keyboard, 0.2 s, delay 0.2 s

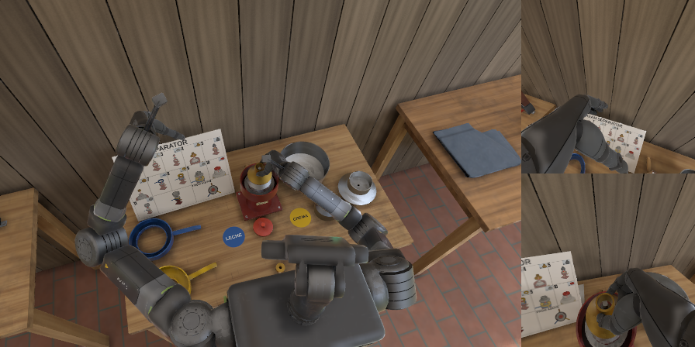R 14 1033 689, -59 80 12, 21 0 98, 21, tips 14 21 124, 15 68 125, 7 46 63, -11 43 56, -22 42 51. L -249 705 601, 38 77 51, 80 0 -60, 96, tips 15 12 123, 21 -106 124, 4 -106 125, -13 -107 122, -28 -104 102. Base. Camera 2040, 1 84 54, 100 -1 0

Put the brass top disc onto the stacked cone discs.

R> f5 w1 x15
